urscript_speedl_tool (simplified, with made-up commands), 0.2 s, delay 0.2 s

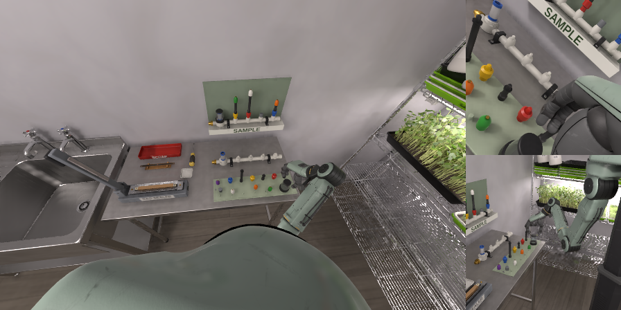R 296 713 411, 0 100 1, -34 -1 94, 56, tips 20 19 149, 31 93 150, 8 94 150, -14 49 79. Base. Head 25 51. Camera 818, 0 78 63, 100 0 0

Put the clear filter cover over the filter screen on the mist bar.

speedl(in_tool([0.000, 0.002, 0.064, 0.00, 0.00, 0.00]), a=5)
rq_move(189)
set_thumb([0.000, 0.006, 0.000])
set_index([0.000, -0.011, 0.000])
set_middle([0.000, -0.012, 0.000])
set_ring([0.000, 0.000, 0.000])
set_base([0.000, 0.000, 0.00])
set_head([0.00, 0.00])
